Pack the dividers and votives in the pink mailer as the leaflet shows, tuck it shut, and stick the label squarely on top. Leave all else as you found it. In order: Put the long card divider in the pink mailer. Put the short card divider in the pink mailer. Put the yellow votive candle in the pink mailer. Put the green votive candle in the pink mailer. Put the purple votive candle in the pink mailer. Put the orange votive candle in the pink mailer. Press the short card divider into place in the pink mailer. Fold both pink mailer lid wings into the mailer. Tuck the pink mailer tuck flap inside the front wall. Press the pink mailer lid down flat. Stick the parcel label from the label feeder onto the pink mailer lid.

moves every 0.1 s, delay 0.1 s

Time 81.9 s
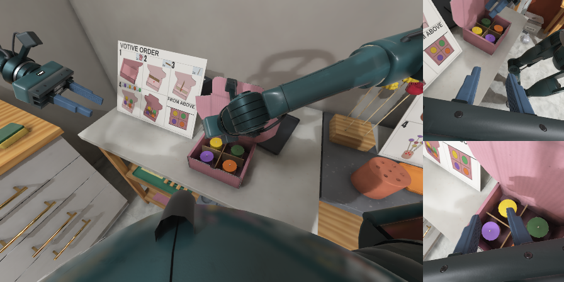C549 R502589340474578557594506534041e587520315 L426564337581558494492500400040e377548268 E491549

B494507468
B492509456
R500500500 B490512445
B489514437
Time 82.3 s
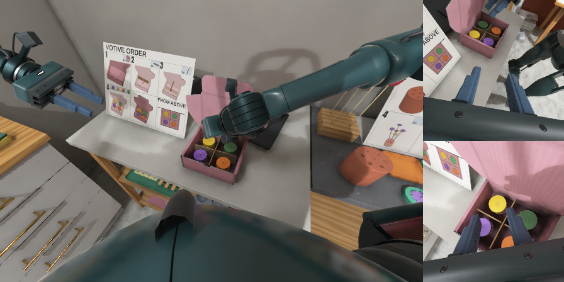C549 R502589340474578557594506534041e588520313 L426564337581558494492500400040e378548269 E491549

B488515431
B487516427
B487516425
B487516425
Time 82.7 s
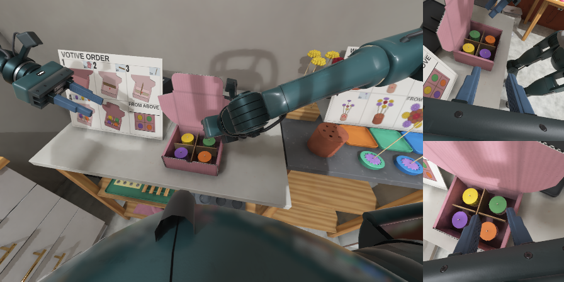C549 R502589340474578557594506534041e589520312 L426564337581558493492500400040e378548270 E491549

B488515429
B489514435
B490513443
B491510453
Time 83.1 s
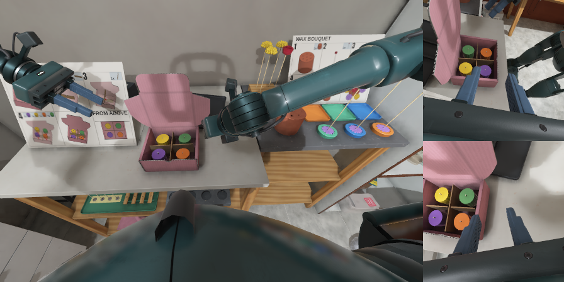C549 R502589340474578557594506534041e588520313 L426564337581558493492500400040e377548269 E491549

B494507465
B496505477
B498502490
hold
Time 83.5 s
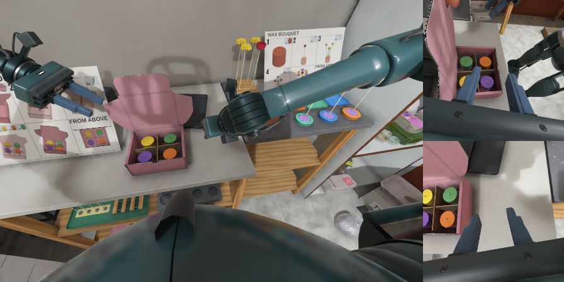C549 R502589340474578557594506534041e587520316 L426564337581558493492500400040e377548267 E491549

hold
hold
hold
hold
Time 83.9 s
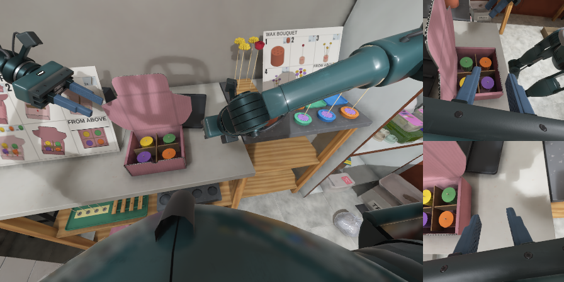C549 R502589340474578557594506534041e587520316 L426564337581558494492501400040e377548267 E491549

R500499500 L500499500
Re501501499 Le500503501
Re502504498 Le500506502
Re502506497 Le500509502
Re502506496 Le501509503
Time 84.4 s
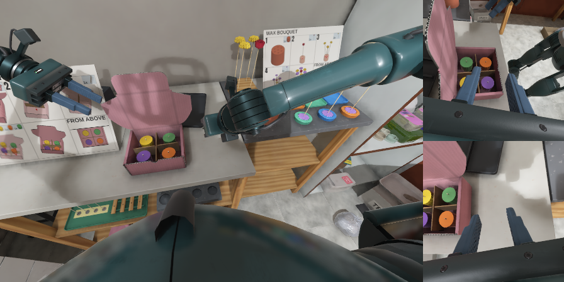C549 R502586340474578557594506534041e587519315 L426561337581558494492500400040e377548268 E491549

R500500500e502506496 L500500500e501509503
Re502505497 Le501507502
hold
L500500500
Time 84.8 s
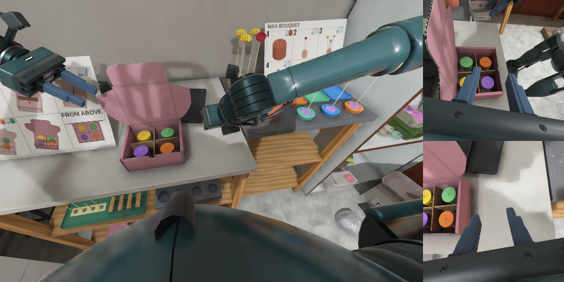C549 R502580340474578557594506534041e588515314 L426555337581558494492500400040e377545269 E491549

hold
hold
R500501500
hold
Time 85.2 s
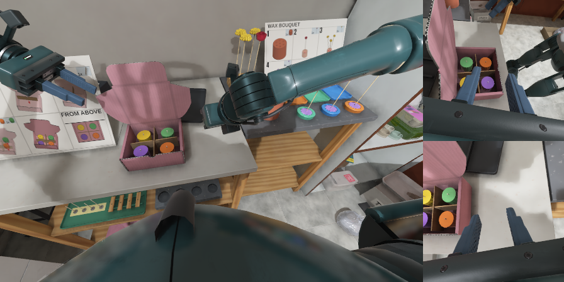C549 R502580340474578557594506534041e588515314 L426555337581558494492500400040e377545269 E491549

E507499
E529495
E559489
E582484
E586483
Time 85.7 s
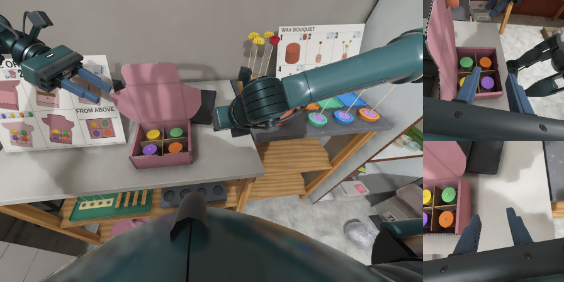C548 R518581338483578560598506520041e599516300 L442556347579558482477500403040e384545286 E499548

E567486
hold
hold
hold
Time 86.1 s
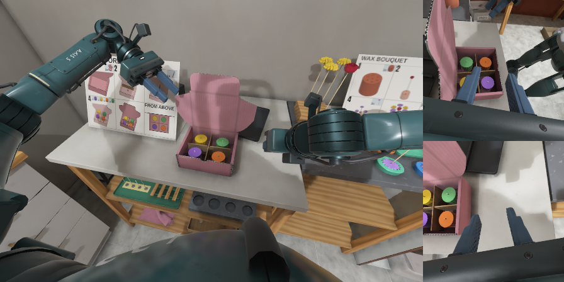C544 R546582328500578562600506492041e614517269 L476557358571558461451500413040e403547315 E515544

hold
hold
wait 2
R500498506500496500500 L498502506501498501500
R499495515501490500500 L496504513501495503500
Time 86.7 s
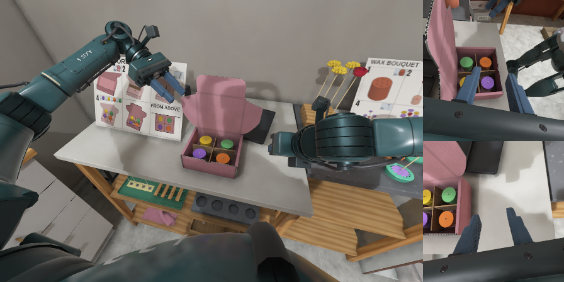C544 R547582328500578562600506493041e614517268 L476557358571558461451501413040e404546316 E516544

R498491528502482500500 L492507524502490506500
R497488537502475500500 L489510533503486507500
R496486539502473501500 L489512536503487507500
R497486538503473501500e497494500 L491513533502489506500
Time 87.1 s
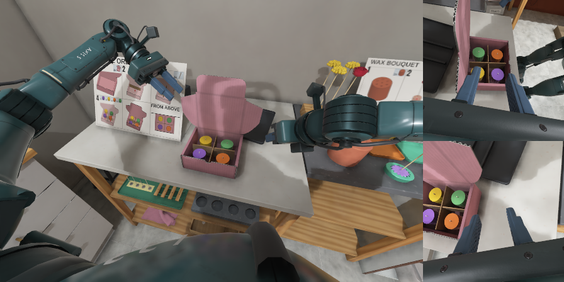C544 R546577343478577561596506527041e616518266 L472561371571566475467500405040e406545317 E516544

R497487534503474501500 L495514527502491505500
R497488529504474501500 L498514519
R496490524504474501500e501528510 L501514514
R497493518504472500500e499540514 L501511508
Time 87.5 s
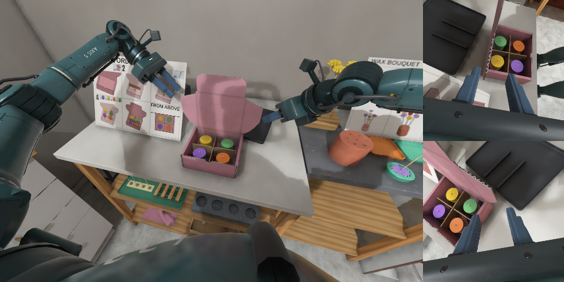C544 R545572355458573553582506557041e615522269 L470566380570569482475500403040e411544320 E516544

R497495513504468500500 L500505503
R497495508504466501500
R496495504504467501500
R497498502503474500500
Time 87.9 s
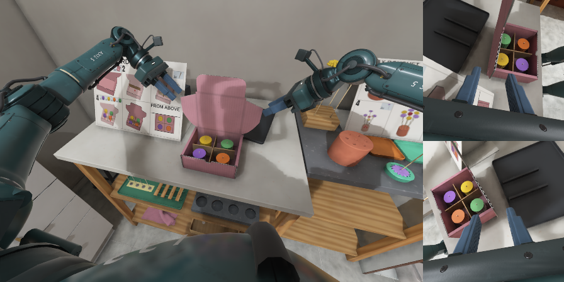C544 R543570360435570528542502591041e611535277 L470568381570570482475500403040e412545320 E516544

R498499502503482500500
R499499501502491500500
hold
hold
